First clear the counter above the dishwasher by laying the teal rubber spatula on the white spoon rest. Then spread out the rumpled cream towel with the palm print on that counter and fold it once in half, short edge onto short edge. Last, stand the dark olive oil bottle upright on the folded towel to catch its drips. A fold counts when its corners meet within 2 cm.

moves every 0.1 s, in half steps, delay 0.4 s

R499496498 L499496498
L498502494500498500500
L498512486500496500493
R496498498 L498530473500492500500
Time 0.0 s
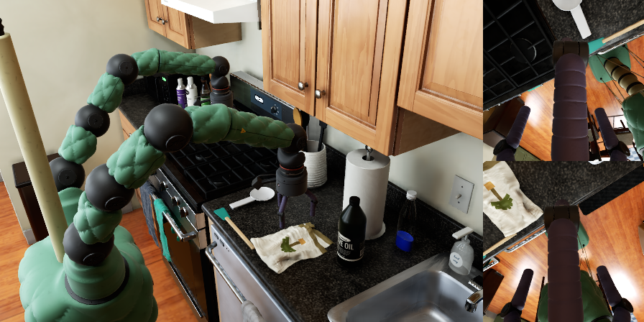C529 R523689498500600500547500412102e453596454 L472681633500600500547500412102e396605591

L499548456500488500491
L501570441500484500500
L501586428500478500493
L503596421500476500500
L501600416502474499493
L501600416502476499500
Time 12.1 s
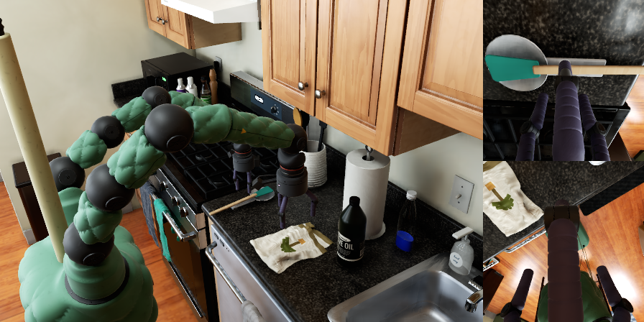C529 R523690499500600500548500412102e454597454 L490741620501600501449501414049e419634594

R554578583509480486492 L585502434508528479495
R552578584508480485500 L585502434507528478500
R555578585510480484490 L587502435508528479497
R555578585510478484500 L585504434510528478500
R555578585510478484491 L587502435510528478500
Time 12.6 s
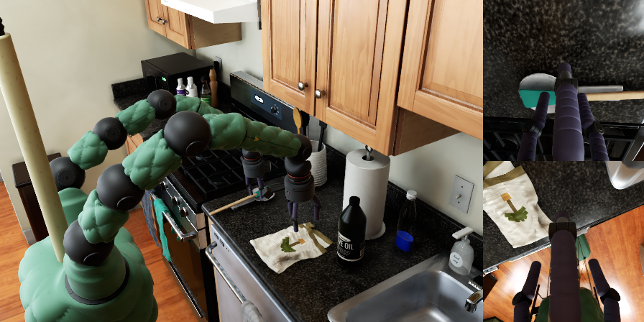C529 R533703512507600505557500418078e463605463 L504742611512599504437511423044e424636588

R555578585511478485500 L585502434507528478500
R555578585511480485491 L587500435507528478495
R555578585510480484500 L587502435507528478500
R554576583510480484493 L584502435510528478500
R547570576508480485500 L578502440508524479500
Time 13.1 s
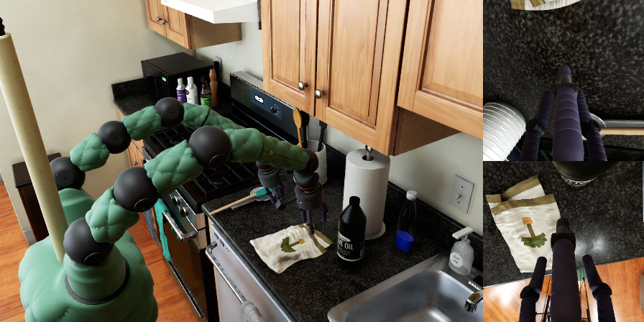C529 R545720529515598512569499428054e472620475 L523743597527596507426526438036e431640579

R541560565508484488500 L566500448505522482500
R532544549505488490500 L548498461504516486500
R522528534505492493500 L532498472502512490497
R510512518
R501502507503498497497 L505496493
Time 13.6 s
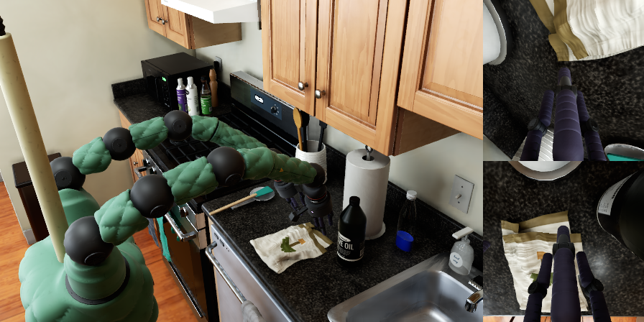C529 R556737547522595521579496438039e479641487 L542744583543590505420540456031e438648570

L499494498502500499500
hold
hold
hold
hold
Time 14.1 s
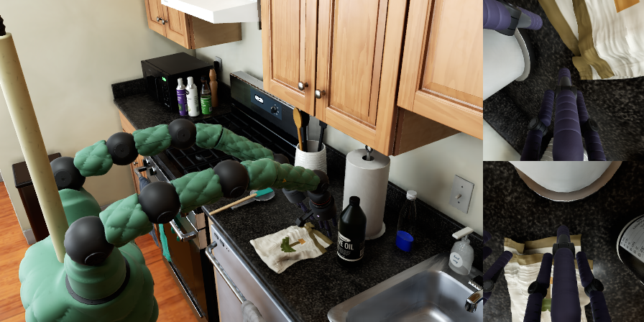C529 R561744554524594525582494443039e480652492 L550745578549587503419546463028e441653567

hold
hold
hold
R494494500 L494496500
R494492500
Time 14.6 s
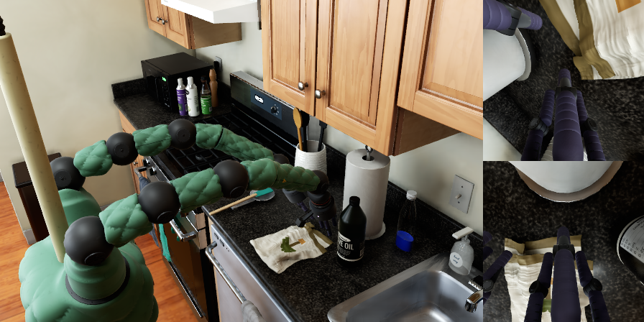C529 R561744554525593526582494443036e480652491 L550744578549587503419547464028e441653567

hold
hold
hold
hold
R496500498497498497500 L494500500503502497500
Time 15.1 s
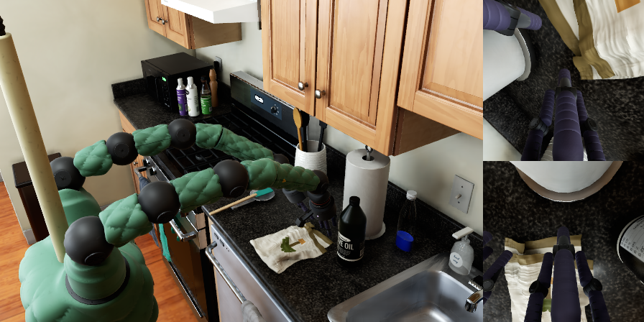C529 R561744554525593526582494443036e480651491 L550744578549587503419547464028e441653567

R496506498496496495500 L494506500506504495500
R496518501493490492500 L494516500513510491500
R496528501492486491500 L496526498519514489500
R496538501489484488500 L496536498522516486500
R496544501489484488500 L495542497522516486500e506524500
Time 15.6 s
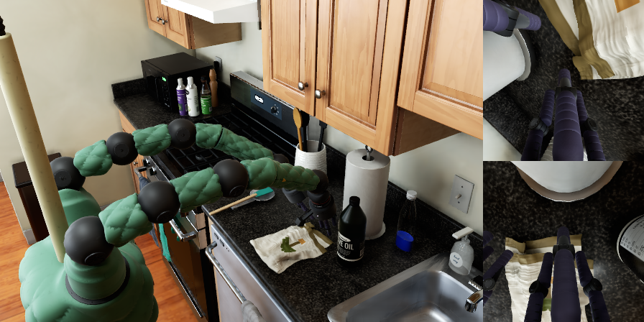C529 R561744554525593526582494443036e480651491 L550745578549587504419547464028e441653567

R496542501492488491500 L495538497518512487500
R496536501496492493500 L496534495512510492500
R497524500 L496524495
R496516498 L496514498503502497500
R499506498499500498500 L492510497
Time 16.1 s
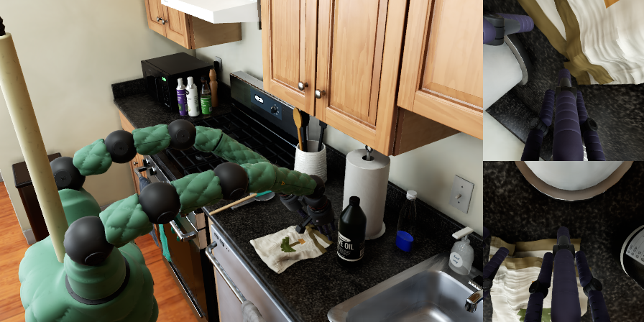C529 R561751554529593522586485452036e480655493 L549751578556582510421557478028e440654567

R496506498499500498490 L493510498500500500493
hold
R494508500498500501490 L493512498500500503485
hold
R496508498498500501490 L493514498
